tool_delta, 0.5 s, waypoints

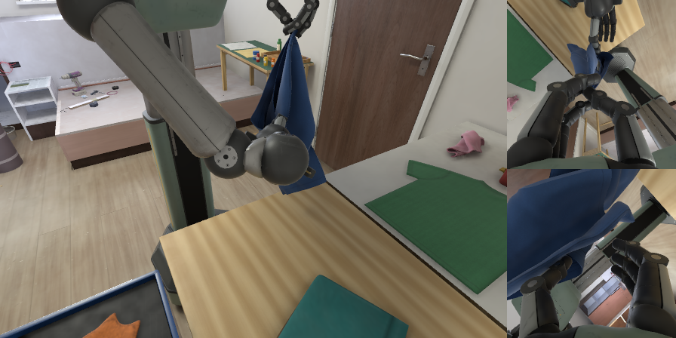R 27 321 544, -6 41 91, -47 79 -39, 62, tips 0 -40 145, 23 39 147, 0 39 146, -23 39 146. L 71 91 594, 0 100 -1, -98 0 20, 0, tips 0 -3 140, 23 4 141, 0 -17 149, -23 4 142. Base. Camera 594, 0 59 81, 100 0 0

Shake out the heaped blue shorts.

R500500500500500500501t500500500i500500500m500500500r500500500 L500500500t500490494i500499500m500523491r500500500 B500500500
